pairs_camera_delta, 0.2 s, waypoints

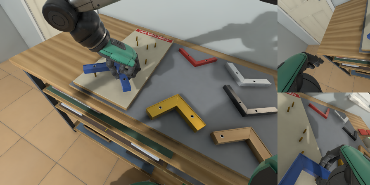R -51 -56 412, -9 63 78, 96 -16 23, 19, tips 15 31 124, 24 64 125, 7 65 125, -10 43 56, -22 42 51. L -325 -37 193, -8 62 78, 29 76 -58, 96, tips 15 12 123, 21 -106 124, 4 -106 125, -12 -107 122, -28 -104 102. Base. Head -17 37. Camera 1174, 8 -62 -78

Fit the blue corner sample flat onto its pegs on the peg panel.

R: position x=-7 y=+1 z=+2 rotation rx=+0.5 ry=-0.3 rz=+0.3 grip=-15 thumb thumb_x=+2 thumb_y=+17 thumb_z=-6 index index_x=-1 index_y=-9 index_z=-3 middle middle_x=+0 middle_y=-8 middle_z=-3 ring ring_x=+0 ring_y=+0 ring_z=+0 little little_x=+1 little_y=-1 little_z=+1 | L: position x=+1 y=+0 z=+0 | head pan=+0.1 tilt=+0.0
